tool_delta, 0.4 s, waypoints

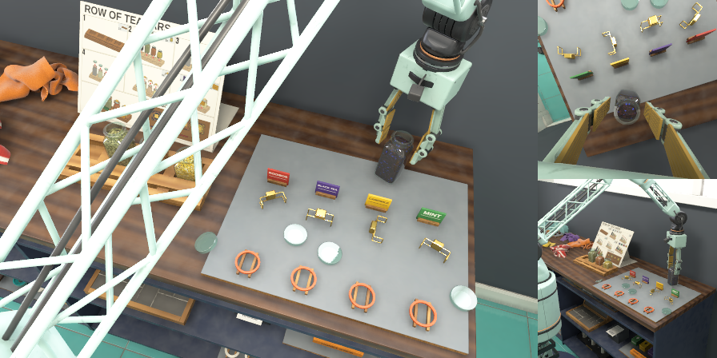R 342 707 677, 0 100 -1, -74 0 68, 84. Base. Camera 1656, 3 78 62, 100 -4 0

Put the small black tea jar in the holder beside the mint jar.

R500500505500499500500
